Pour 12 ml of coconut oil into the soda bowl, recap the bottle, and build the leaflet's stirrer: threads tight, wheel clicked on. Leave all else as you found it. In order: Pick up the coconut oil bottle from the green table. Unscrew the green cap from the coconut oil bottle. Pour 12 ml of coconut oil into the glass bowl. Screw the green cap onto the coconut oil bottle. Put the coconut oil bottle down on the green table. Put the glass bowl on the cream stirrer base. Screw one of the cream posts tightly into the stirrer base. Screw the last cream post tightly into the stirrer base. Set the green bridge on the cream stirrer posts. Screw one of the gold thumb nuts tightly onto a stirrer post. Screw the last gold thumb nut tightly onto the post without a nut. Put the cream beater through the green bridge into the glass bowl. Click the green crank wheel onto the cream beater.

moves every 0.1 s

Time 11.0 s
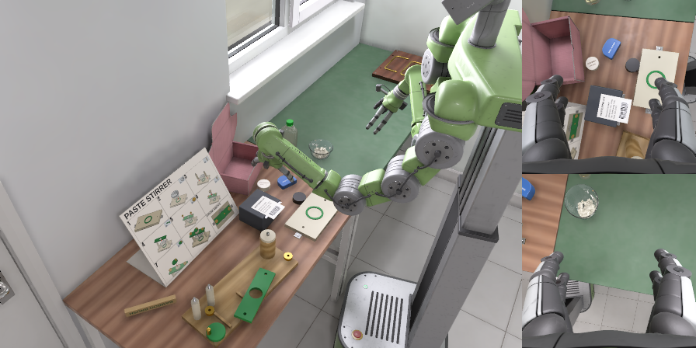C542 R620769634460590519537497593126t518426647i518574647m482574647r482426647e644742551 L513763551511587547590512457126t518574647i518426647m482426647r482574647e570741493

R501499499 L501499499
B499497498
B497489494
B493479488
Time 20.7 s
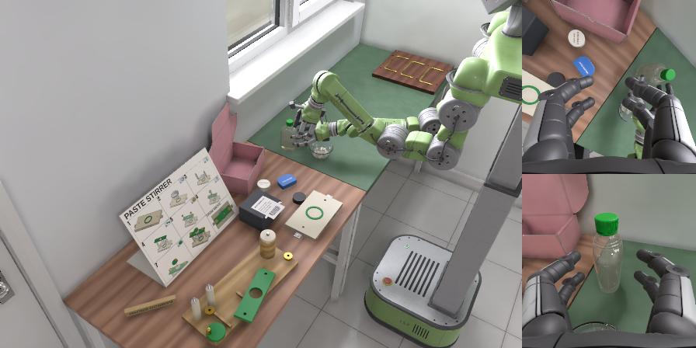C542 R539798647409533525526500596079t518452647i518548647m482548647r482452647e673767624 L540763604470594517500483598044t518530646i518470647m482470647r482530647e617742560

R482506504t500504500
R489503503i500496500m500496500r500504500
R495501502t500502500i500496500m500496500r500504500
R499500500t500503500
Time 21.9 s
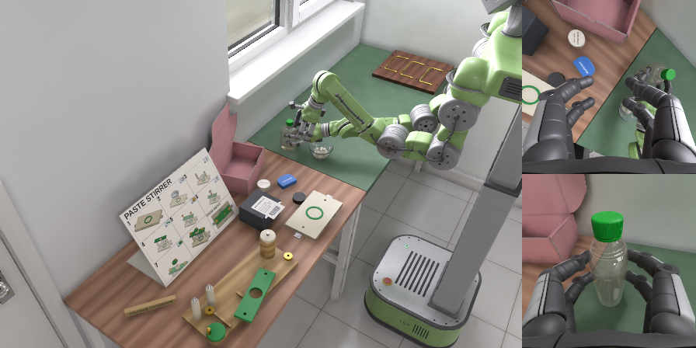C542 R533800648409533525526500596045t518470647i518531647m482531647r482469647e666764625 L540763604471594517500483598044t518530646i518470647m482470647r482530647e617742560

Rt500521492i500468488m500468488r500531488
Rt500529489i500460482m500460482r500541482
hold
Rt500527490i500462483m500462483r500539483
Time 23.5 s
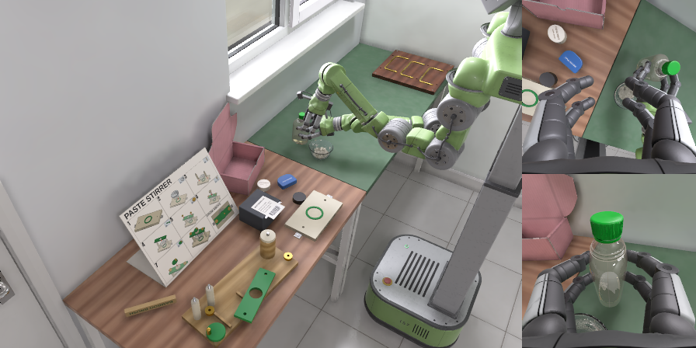C542 R549794654410533529531500595040t518472646i518528646m482528646r482471646e682769625 L551763618475596514525492597044t518530646i518470647m482470647r482530647e620739566

R553500517500505501500 L533499541497521502500
R552500515500505501500 L532499540498521501500
R550500513500505501500 L532499540497521500500
R542499509500505500500 L531500540496521498500
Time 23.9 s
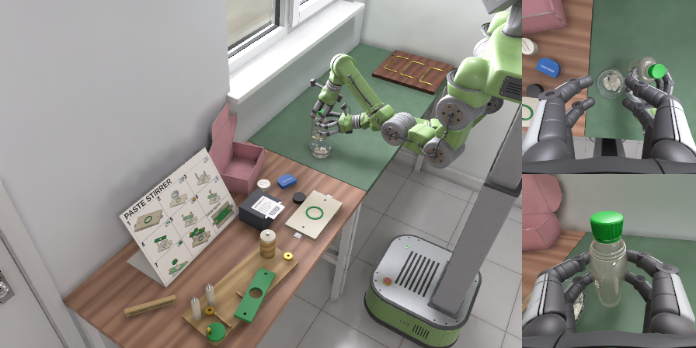C542 R570794660412533535537500593040t518472646i518528646m482528646r482471646e701773623 L564763635478596516552497585044t518530646i518470647m482470647r482530647e624737573

R533500506500504500500 L531500540494521496500
R521500504 L530499540492521493500
R512500502 L528498539490520491500
R505499501 L523499532490517491500
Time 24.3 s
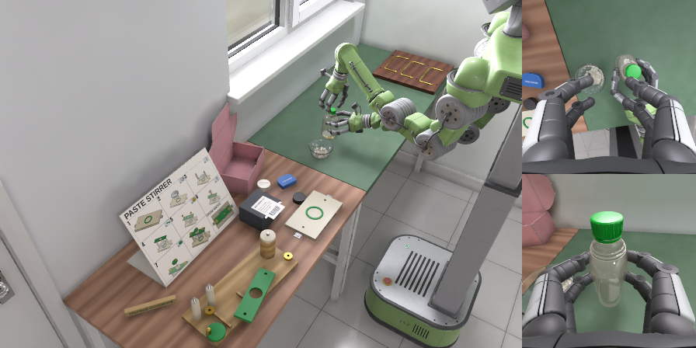C542 R580795662413533538540501592040t518472646i518528646m482528646r482471646e710773621 L575763649489599511573500569044t518530646i518470647m482470647r482530647e623727585

R502500500501501500500 L518499523492513493500
L512499513495508495500
L507498506497504497500
hold
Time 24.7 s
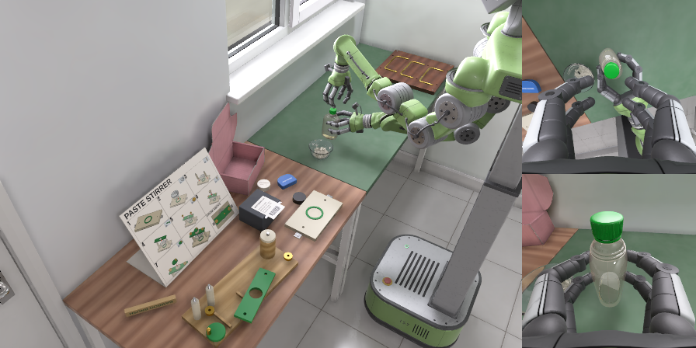C542 R580795662414533539541500591040t518472646i518528646m482528646r482471646e710773621 L582763658499600501583500556044t518530646i518470647m482470647r482530647e621719594

L501499500500501500500
hold
hold
hold
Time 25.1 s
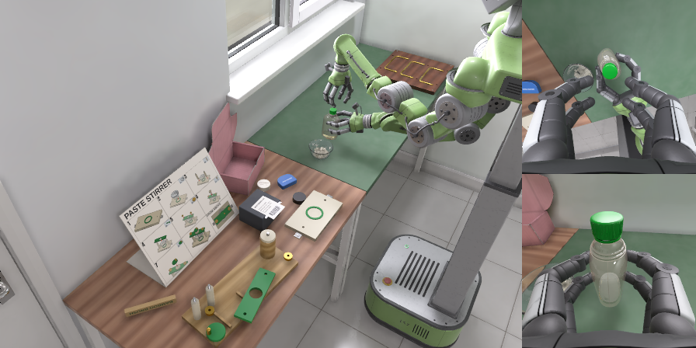C542 R580795662414532539541500591040t518472646i518528646m482528646r482471646e710773621 L582763659500600500584500555044t518530646i518470647m482470647r482530647e621719594

hold
hold
R500499498 L500499497
hold
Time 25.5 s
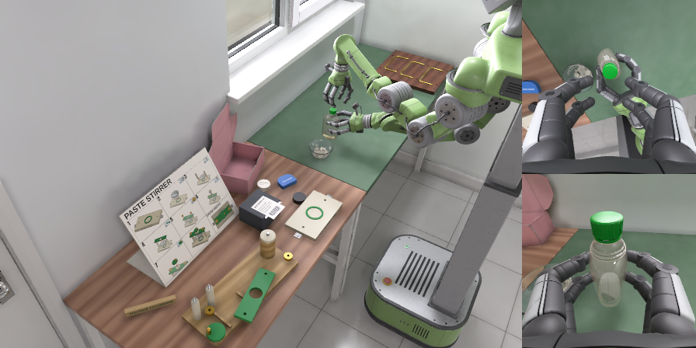C542 R580795662414532539541500591040t518472646i518528646m482528646r482471646e710773621 L582763659500600500584500555044t518530646i518470647m482470647r482530647e621719594

hold
hold
L501503499i500501500
L501509499t500496499i500506499m500506499r500494499
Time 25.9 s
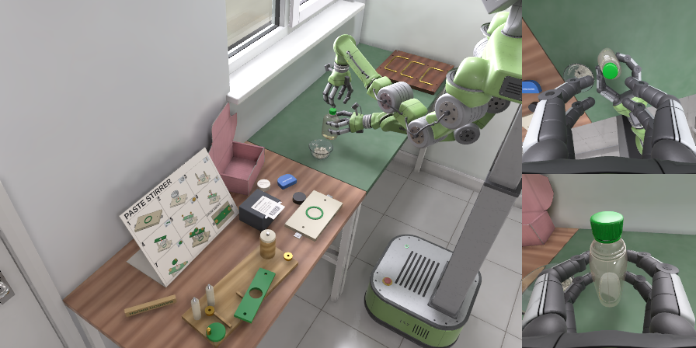C542 R580795662414533539541500591040t518472646i518528646m482528646r482471646e710773621 L582764658500600500584500555044t518530646i518470647m482470647r482530647e621719594

R501499498 L502517498t500499500i500501500m500501500r500499500
L503523498500500499500t500496499i500505499m500505499r500495499
L502525498t500501501i500498501m500498501r500502501
L501522499i500498500
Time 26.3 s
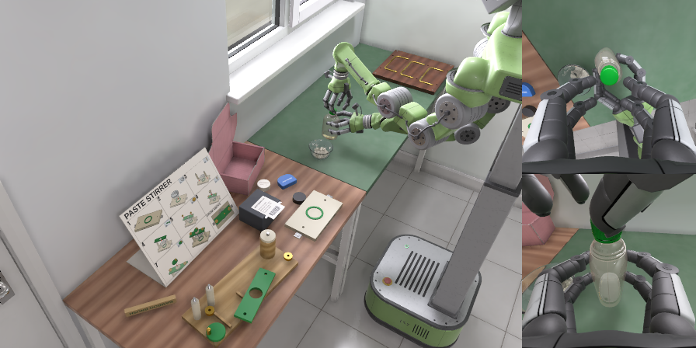C542 R580795662414533539541500591040t518472646i518528646m482528646r482471646e710773621 L583772658501600500584500555038t518527646i518474646m482474646r482526646e622724593

L501515499
L501509499
hold
hold
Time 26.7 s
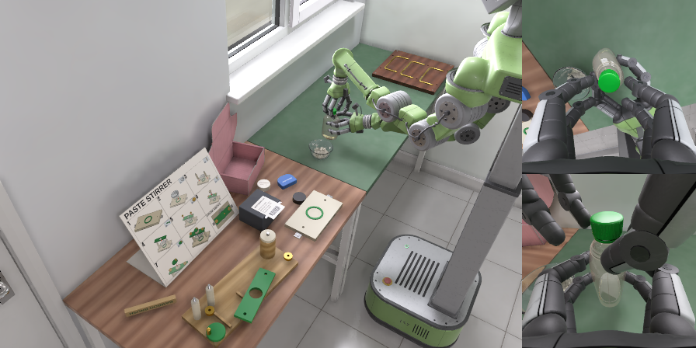C542 R580795662414533539541500591040t518472646i518528646m482528646r482471646e710773621 L583777658501600500584500555042t518529647i518471646m482471647r482529647e622727593

hold
L501499499t500494500i500505501m500507500r500493500
Lt500488500i500511501m500512500r500488500
Lt500487499i500512500m500513499r500487499
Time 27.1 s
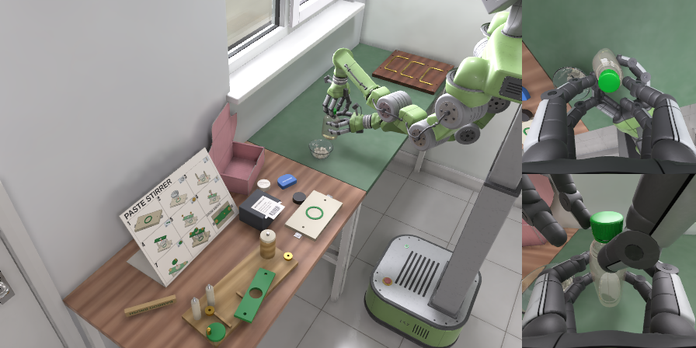C542 R580795662414533539541500591040t518472646i518528646m482528646r482471646e710773621 L583777658501600500584500555038t518526647i518473647m482474647r482526647e622728593

Lt500494500i500506500m500506500r500494500
Lt500493498i500510497m500509497r500491497
Lt500480491i500529487m500525488r500475488
Lt500469483i500543474m500538476r500462476
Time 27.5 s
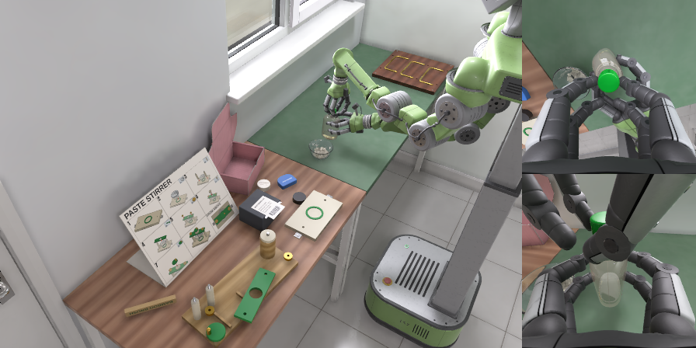C542 R580795662414533539541500591040t518472646i518528646m482528646r482471646e710773621 L583777658501600500584500555025t518519647i518479647m482490644r482510644e622728593

Lt500470484i500541476m500530480r500470480
Lt500473487i500538480m500522487r500478487
Lt500476489i500535483m500519490r500481490
Lt500475488i500537481m500520489r500480489
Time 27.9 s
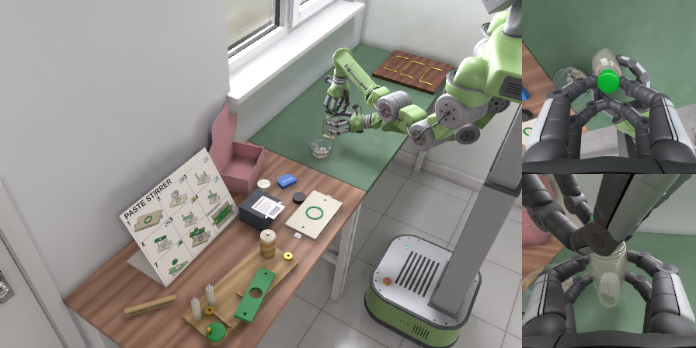C542 R580794662414533539541500591040t518472646i518528646m482528646r482471646e710773621 L583777658501600500584500555023t519518646i518479647m482495642r482505642e622728593

Li500537482
Li500536482m500520489r500480489
L501499500500493500500t500475489i500535483m500519490r500481490
L503499501500480500500
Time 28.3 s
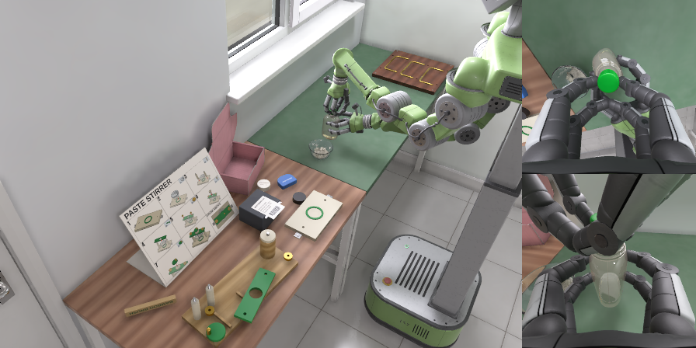C542 R580795662414533539541500591040t518472646i518528646m482528646r482472646e710773621 L583777658501600500580500560023t519518646i518479647m482495642r482505642e622728593

L504498503500464501500t500476490m500518490r500482490
L505499505500449501500t500477490i500534484
L504498507500440500500i500533485m500517491r500483491
L503499508500437500500t500478490i500532485m500516491r500484491
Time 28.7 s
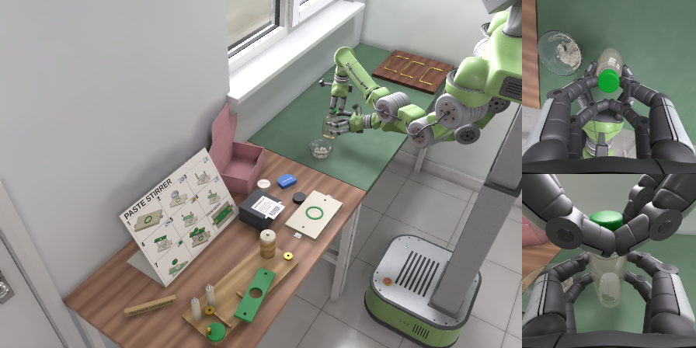C542 R580794662414533539541500591040t518472646i518528646m482528646r482471646e710773621 L585777661500600500519500598023t519519647i518479647m482495642r482505642e622730595

L501499508500437500500t500478491i500531486m500515492r500485492
L499499508500437500500t500479491i500530486
L497498507500437500500i500530487m500514493r500486493
L495498506500437500500
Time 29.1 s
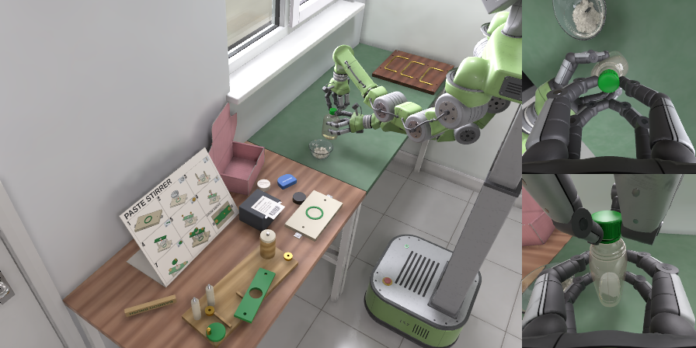C542 R580795662414533539541500591040t518472646i518528646m482528646r482471646e710773621 L584777665501600500436500577023t519519647i518479647m482495642r482505642e621732599

L493499504500437500500i500529487
L492499502500436500500
L492499500500437500500t500480492m500513493r500487493
L491498499500437500500
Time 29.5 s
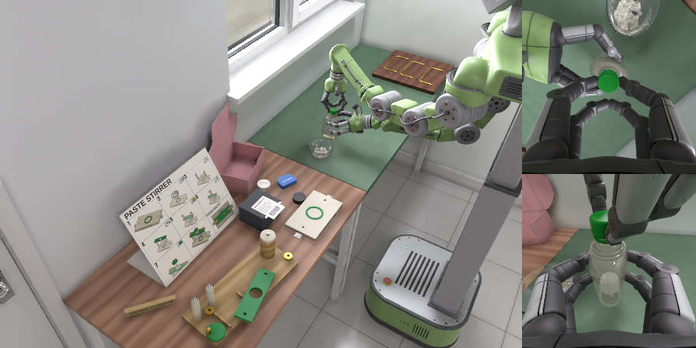C542 R581795662414532539541500591040t518472646i518528646m482528646r482472646e710773621 L581777666500600500400500509023t518519647i518479647m482495642r482505642e618732601

L492498497500437500500
Rt500525491r500539482 L492498495500437500500
L494499493500437500500t500481492i500528488
L495499491500437500500m500512494r500488494
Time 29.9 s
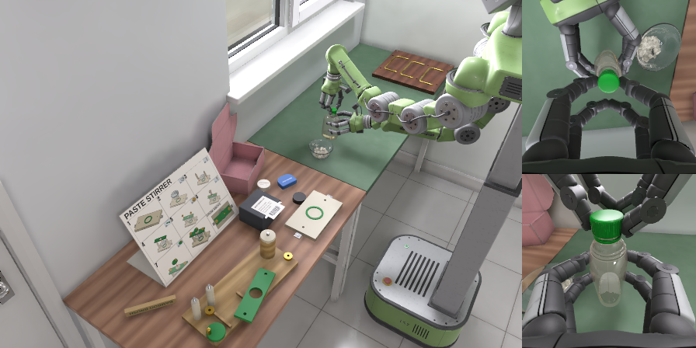C542 R580795662414532539541500591040t518472646i518528646m482528646r482472646e710773621 L577777665500600500439500421024t518519647i518479647m482495642r482505642e616734601

L497498490500437500500
L498498489500437500500
L501499489500437500500
R500500499 L503499489500437499500
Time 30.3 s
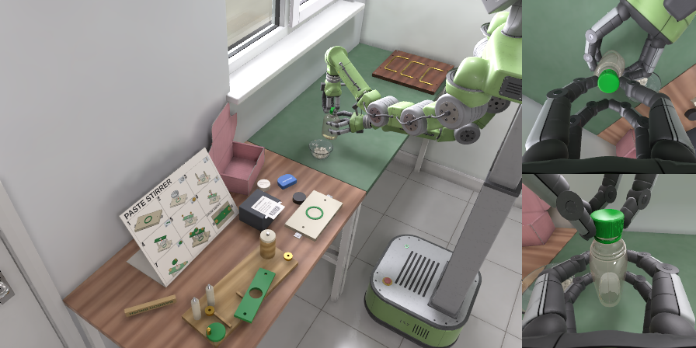C542 R580795662414532539541500591040t518472646i518528646m482528646r482472646e710773621 L576777661500600500524500403024t518519647i518479647m482495642r482505642e616737599

L505498490500437500500
L506498492500437500500
L507499493500443500500
L507499495500454500500
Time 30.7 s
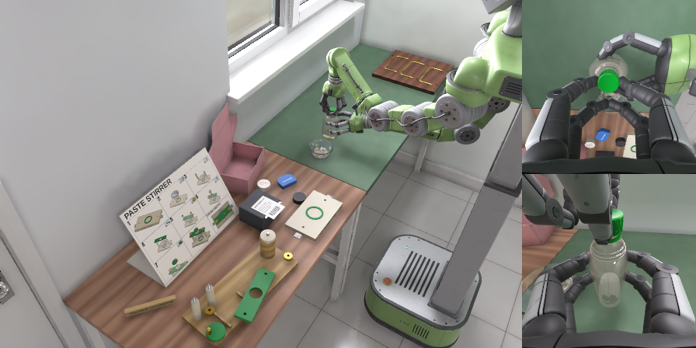C542 R580795662414532539541500591040t518472646i518528646m482528646r482472646e710773621 L578777658500600500588500453024t518519647i518479647m482495642r482505642e617741597

L505498497500470500500t500490496i500515495m500506497r500494497
L503498498500486500500t500501500i500501500m500501500r500499500
Li500499500m500499500r500501500
Lt500501500i500498500m500499500r500501500
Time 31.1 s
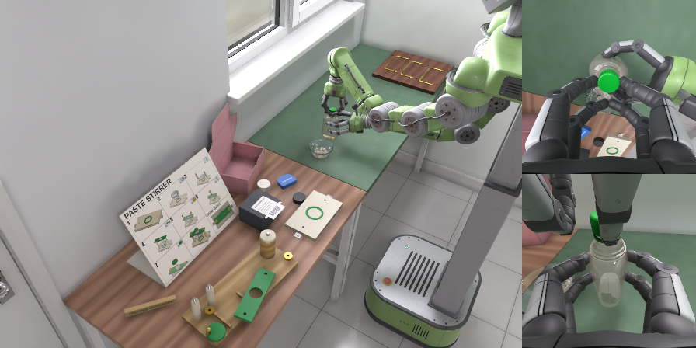C542 R580795662414533539541500591040t518472646i518528646m482528646r482472646e710773621 L579777658500600500596500471028t518521647i518477647m482493643r482507643e618742597

Lt500501500i500498500m500498500r500502500
Lt500502500i500498500m500498500r500502500
Lt500508500i500493500m500486502r500514502
Lt500507500i500495500m500484503r500516503
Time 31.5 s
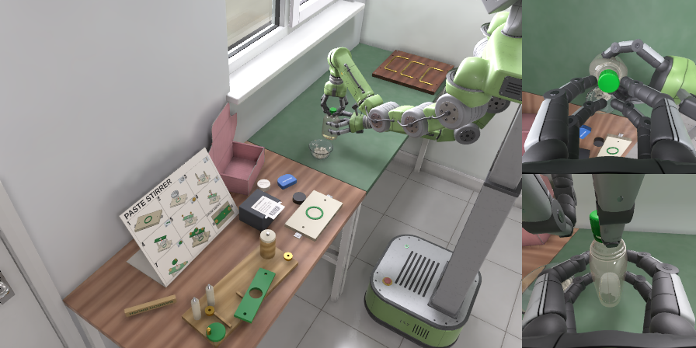C542 R580795662414533539541500591040t518472646i518528646m482528646r482472646e710773621 L579776658500600500596500470036t518526647i518473647m482486644r482514644e618742597

Lt500503500i500498500m500485503r500515503
Li500501500m500491502r500509502
Li500501499m500495501r500505501
Li500501499
Lt500500499r500502500
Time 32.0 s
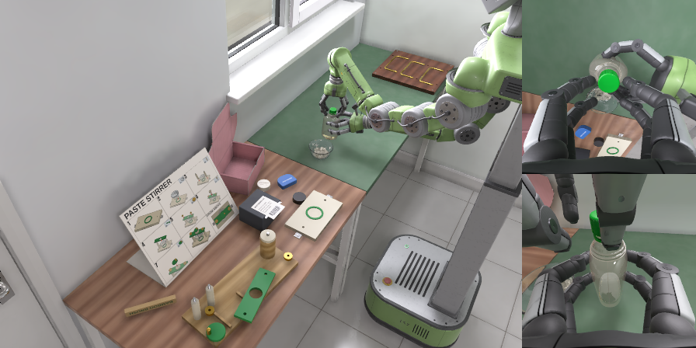C542 R580795662414533539541500591040t518472646i518528646m482528646r482472646e710773621 L579776658500600500596500470038t518527647i518473647m482474647r482526647e618742597

Lm500499500
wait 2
L499499499500510500500
L497499501500529500500
L495499503500546500500
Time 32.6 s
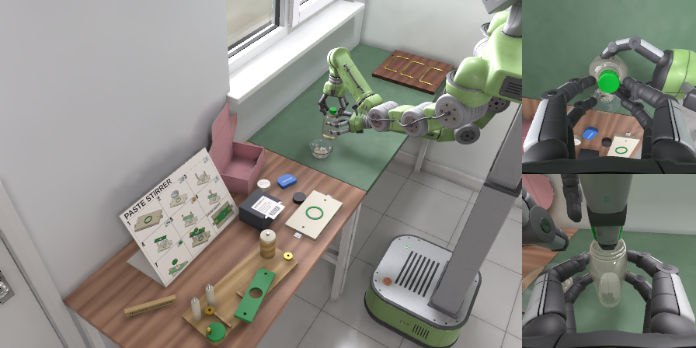C542 R580795662414532539541500591040t518472646i518528646m482528646r482472646e710773621 L578777658500600500589500454038t518527646i518473646m482473647r482527647e617741597

L494499504500557500500
L495499506500561500500
L497499507500563500500
L499499508501563500500
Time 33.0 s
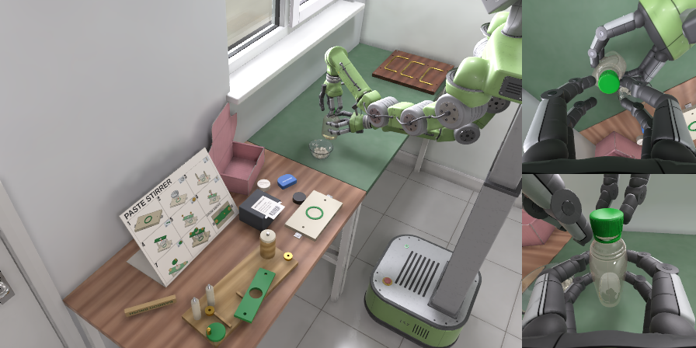C542 R580795662414533539541500591040t518472646i518528646m482528646r482472646e710773621 L576777661500600499525499403038t518527646i518473646m482473647r482527647e616737599

L501498508501563500500
L503499508500562500500
L505499507500563500500
L507499506500563500500
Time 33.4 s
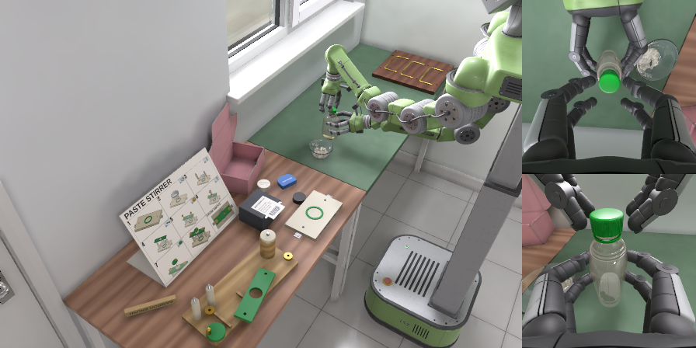C542 R580795662414533539541500591040t518472646i518528646m482528646r482472646e710773621 L577777665500600500440500420038t518527646i518473646m482473647r482527647e616733601

L509499504500563500500
L509499502500560500500t500499500i500502500m500503500r500497500
Re499501500 L509499500500555500500t500493498i500512497m500512497r500488497e505494499
L507499500501540500500t500498500i500503500m500503500r500497500
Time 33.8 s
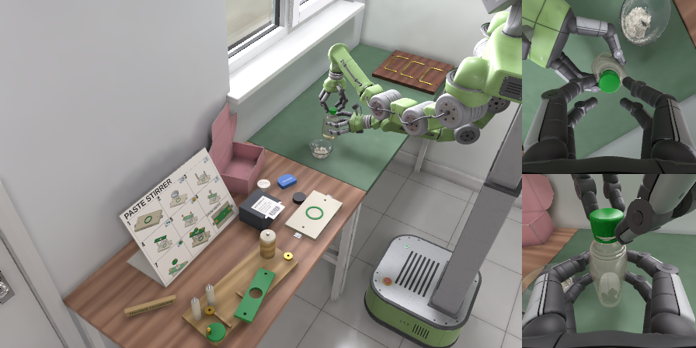C542 R580795662414533539541500591040t518472646i518528646m482528646r482472646e710773621 L580776666500600500400500492034t518525646i518476646m482476646r482524646e618731601

L504499499500520500500t500491498i500512497m500512497r500488497
L501499498500506500500t500502501i500496501m500495501r500505501
Li500495501m500495501r500505501
Lt500504502i500493502
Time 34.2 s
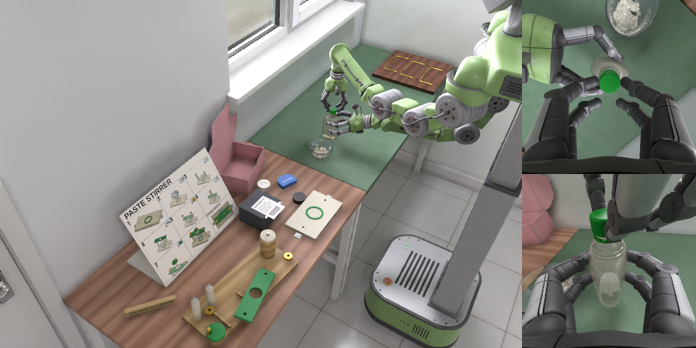C542 R580795662414533539541500591040t518472646i518528646m482528646r482472646e710773621 L581776666500600500401500510031t518524646i518477646m482479646r482521646e619731601

L501500499t500501501i500499501m500499501r500501501
Lt500493498i500511497m500510497r500490497
L500500499t500497499i500503499m500502500r500498500
L500499499t500495500i500505500m500504501r500496501
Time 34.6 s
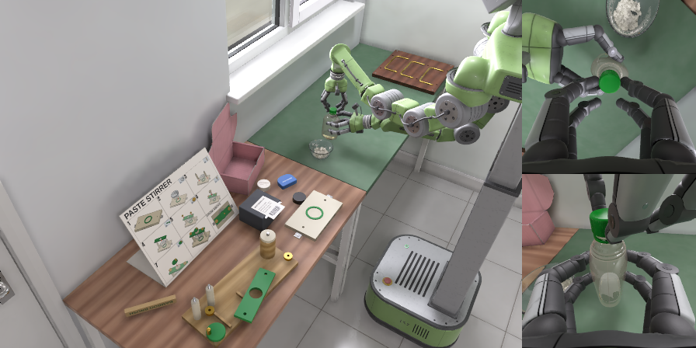C542 R580795662414532539541500591040t518472646i518528646m482528646r482472646e710773621 L581777666500600500400500510027t518522646i518479646m482482645r482518645e618731601

L499499499500489500500t500497499i500504499m500502500r500498500
L496499498500471500500t500491497i500515495m500512496r500488496
L493498497500454500500t500485494i500523491m500520491r500480491
L492498495500443500500i500522491
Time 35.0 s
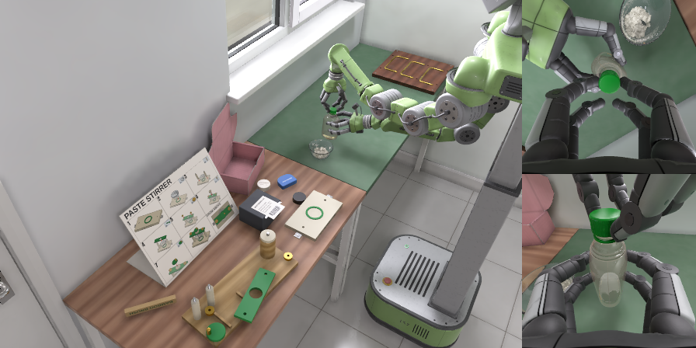C542 R580795662414532539541500591040t518472646i518528646m482528646r482472646e710773621 L579777666500600500403500474025t518521646i518480646m482490643r482510643e617731602

L493498494500438500500t500484494i500523491m500512495r500488495
L494498492500437500500r500492497
L495497491500437500500t500484494i500523491
L497497490500437500500
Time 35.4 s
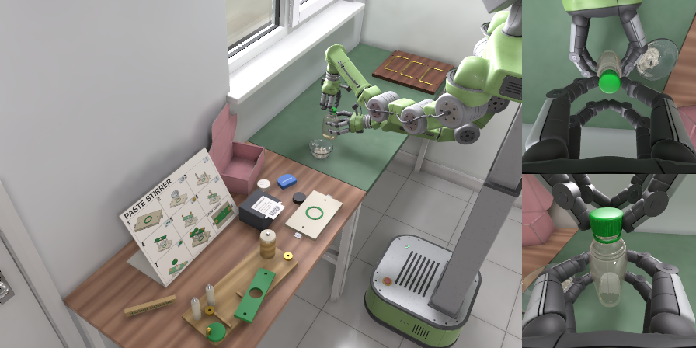C542 R580794662414532539541500591040t518472646i518528646m482528646r482472646e710773621 L576776664501600500449500414024t518521646i518480646m482494641r482506641e616733601

L499498489500437500500
L502498489500437500500
L504496490500438500500
L506496491499438500500
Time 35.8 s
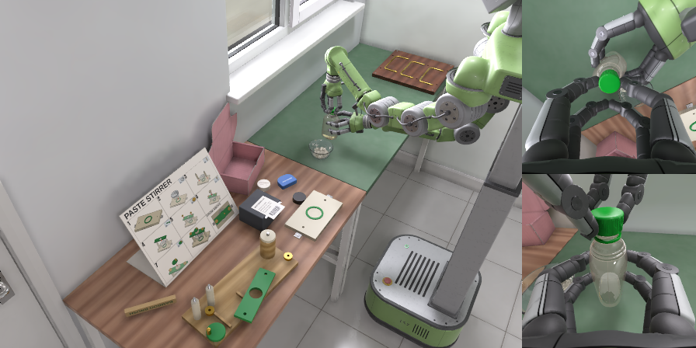C542 R580794662414532539541500591040t518472646i518528646m482528646r482472646e710773621 L576776660500600500545500411024t518520646i518480646m482494641r482506641e616738598

L507496492499440500500
L508497494500445500500t500485495i500522492m500507497r500493497
L506498495500459500500
L503500497500480499500
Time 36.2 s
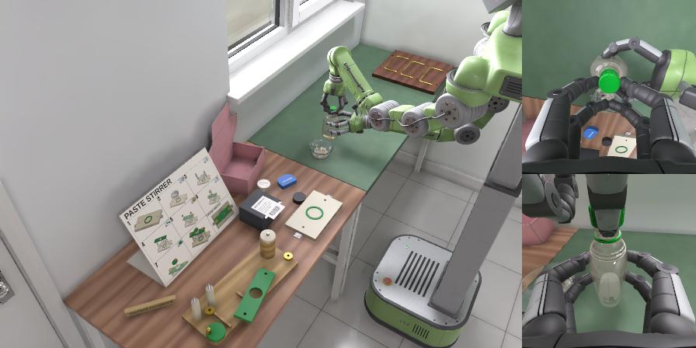C542 R580795662414533539541500591040t518472646i518528646m482528646r482472646e710773621 L579775658500600500594500466024t518520646i518480646m482494642r482506642e618740597

hold
Lt500486495i500520492m500506498r500494498
Li500519493m500505498r500496498
L502498498t500487496i500518494m500503499r500497499
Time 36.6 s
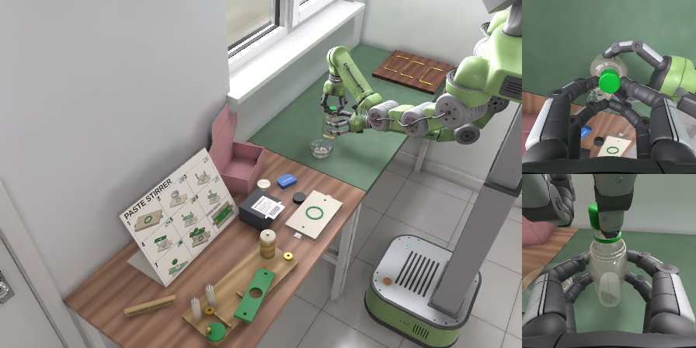C542 R580795662414533539541500591040t518472646i518528646m482528646r482472646e710773621 L579775658501600500596499470024t518521646i518480646m482494642r482506642e617740597

L502496498t500488496i500517494
L501494499i500516494m500502499r500498499
L500490499t500489497i500515495m500501500r500499500
L498487497500499500500t500490497i500514495
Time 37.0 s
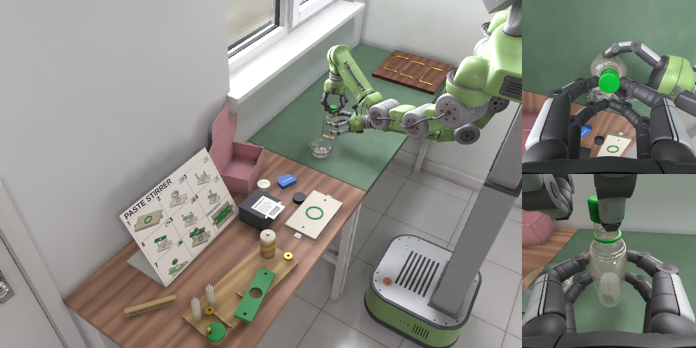C542 R580795662414532539541500591040t518472646i518528646m482528646r482472646e710773621 L579774658501600500595499470025t518521646i518480646m482494642r482507642e617738597

L494486493500498500500m500499500r500501500
L485487488500496500500t500491497i500512496m500499500r500501500
L473487481500494500500t500492497i500511497m500498501r500502501
Re499501500 L463488475500492500500t500493497i500510497m500498501r500502501e481485489
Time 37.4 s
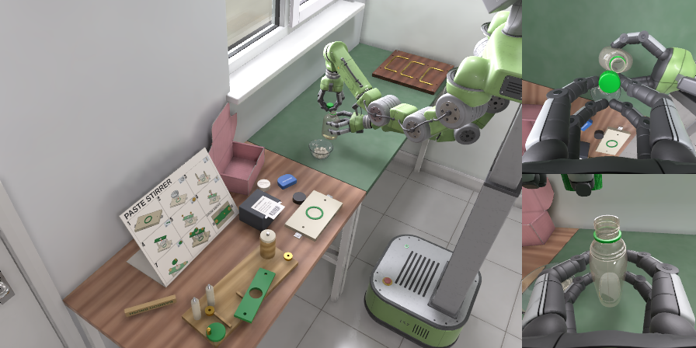C542 R580795662414532539541500591040t518472646i518528646m482528646r482472646e710773621 L574769655501600500597499474025t518521647i518480646m482492643r482508643e614733595

L458488471500492501500e478486488
L458489471500491501500t500492497i500511496e477488489
L459489472500491501500t500490497i500514495m500503499r500497499
L466490476500493500500t500488496i500517493m500506497r500494497
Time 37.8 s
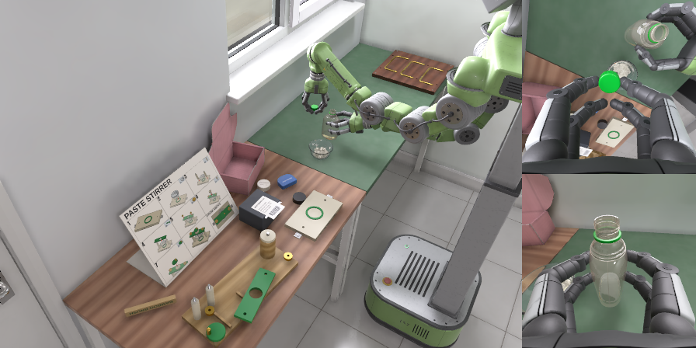C542 R580795662414533539541500591040t518472646i518528646m482528646r482472646e710774621 L555764643500600500599500488025t518521646i518480646m482491643r482509643e605728590

L477493483500495500500t500487496i500518493m500507497r500493497
L487496490m500504498r500496498
Lt500488496i500517494
L500498498500499501500
